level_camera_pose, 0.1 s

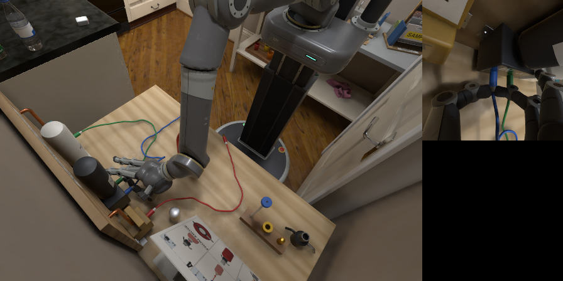R -214 744 270, -74 68 -4, -59 -61 52, 0, tips 0 -12 154, 30 96 176, 0 10 156, -30 103 174. Camera 792, 7 84 54, 100 -8 0
R446686318426568496441439552000t500500500i500500500m500500500r500500500

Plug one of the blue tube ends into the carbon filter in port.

R444685314426567496441438552000t500519490i500499500m500470482r500504497
